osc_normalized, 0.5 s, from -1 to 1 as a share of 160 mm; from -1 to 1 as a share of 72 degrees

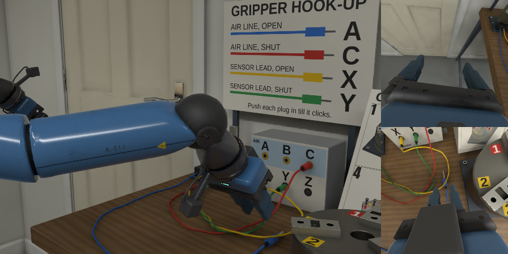R 490 -426 937, 66 -4 -75, -6 -100 0, 26. L 517 211 987, 73 -8 -68, -18 -98 -8, 94. Base. Camera -97 -754 1209, 76 62 -20, 63 -78 -1

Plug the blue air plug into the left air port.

[-0.008, 0.003, -0.175, 0.012, 0.139, -0.009, 0.44, 0.000, 0.000, 0.000, 0.000, 0.000, 0.000, -1.00, 0.000, 0.000, 0.000]
